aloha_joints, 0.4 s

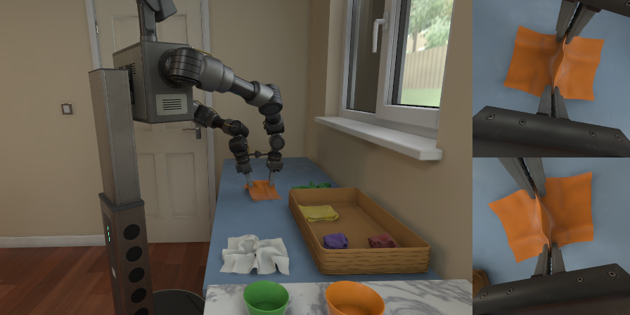R joints 75 4 -122 50 -55 16 -7, 568 -133 850, -12 7 -99, 50 87 0, 4. L joints 57 -6 -93 68 -62 -40 122, 479 -82 851, 23 -13 -96, -50 -87 0, 4. Torso joints 895. Base. Camera -397 -1134 1299, 59 78 -22, 80 -60 -2
[0.996, -0.100, -1.617, 1.180, -1.079, -0.693, 2.126, 0.03, 1.302, 0.074, -2.133, 0.877, -0.963, 0.271, -0.128, 0.04, 0.895, 0.000, 0.000, 0.000]

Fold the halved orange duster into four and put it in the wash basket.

[1.088, -0.062, -1.567, 1.382, -1.277, -0.669, 2.295, 0.05, 1.411, 0.176, -2.031, 1.145, -1.060, 0.190, 0.026, 0.00, 0.895, 0.000, 0.000, 0.000]
